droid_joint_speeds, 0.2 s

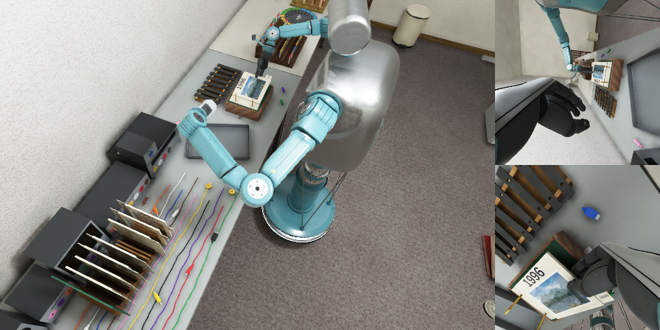R joints 58 56 -69 84 106 -67 98, 468 -227 104, -10 94 -31, 6 -31 -95, 0, tips 15 40 124, 24 55 126, 6 55 126. L joints 32 71 -15 107 123 -62 -99, 470 290 304, 61 -32 -73, 25 95 -20, 15, tips 15 -32 124, 24 -62 126, 7 -62 126. Torso joints 328. Base. Camera 2 916 1110, 21 -51 -83, -89 -45 5

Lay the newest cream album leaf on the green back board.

[0.37, 0.03, -0.42, 0.39, -0.67, 0.02, 0.70, 1.00, 0.000, 0.000, 0.000, 0.000, 0.000, 0.000, 0.000, 0.000, 0.000, 0.00, 0.00, 0.00, 0.00, 0.00, 0.00, 0.01, 0.84, 0.000, 0.000, 0.000, 0.000, 0.000, 0.000, 0.000, 0.000, 0.000, -0.001, 0.000, 0.000, 0.00]
